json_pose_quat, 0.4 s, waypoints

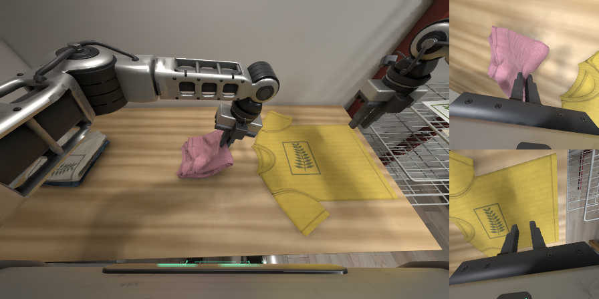R 437 -381 957, 0 0 -100, 2 -100 0, 24. L 408 -1 903, -1 34 -94, 2 -94 -34, 6. Base. Head 0 54. Camera 113 0 1282, 58 0 -81, 0 -100 0
{"right": {"position": [0.437, -0.381, 0.957], "rotation": [0.002, -1.000, -0.011, 0.001], "gripper": 0.024}, "left": {"position": [0.408, -0.001, 0.903], "rotation": [0.172, -0.985, -0.009, 0.002], "gripper": 0.006}, "base": [0.000, 0.000, 0.000], "head": [0.002, 0.949]}

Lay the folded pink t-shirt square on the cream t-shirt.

{"right": {"position": [0.437, -0.381, 0.958]}, "left": {"position": [0.406, 0.103, 1.028], "rotation": [0.031, -0.999, -0.030, 0.001]}}
